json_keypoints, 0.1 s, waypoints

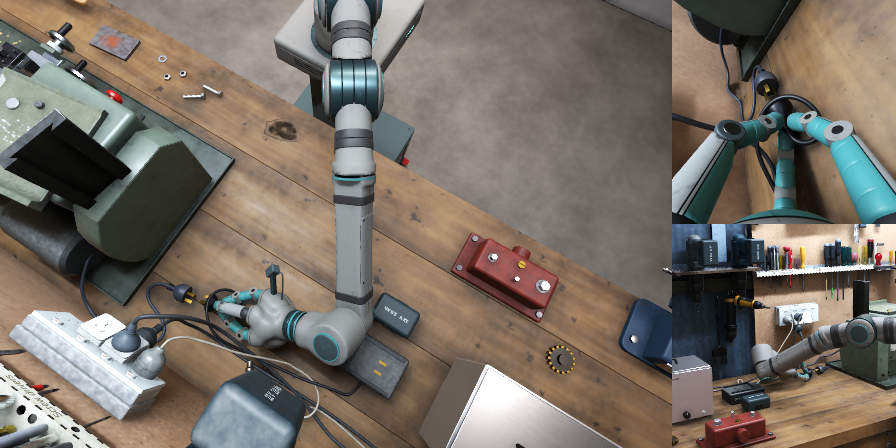R 166 -731 29, -84 -28 -47, 44 14 -89, 7, tips 0 -10 180, 10 9 180, -12 10 182. Camera 394 -645 867, -14 23 -96, 85 53 0
{"arm": {"points": [266.6, -697.8, 85.1, 159.8, -732.8, 41.0, 171.6, -729.0, 17.4], "thumb": [0.0, -10.4, 179.9], "index": [10.2, 9.2, 180.4], "middle": [-11.7, 9.7, 181.6]}}

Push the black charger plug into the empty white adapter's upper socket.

{"arm": {"points": [265.8, -698.2, 84.4, 161.0, -731.9, 35.6, 170.1, -728.8, 18.0], "thumb": [0.0, 14.1, 162.9], "index": [-6.1, -3.5, 168.6], "middle": [-0.8, -6.7, 171.5]}}
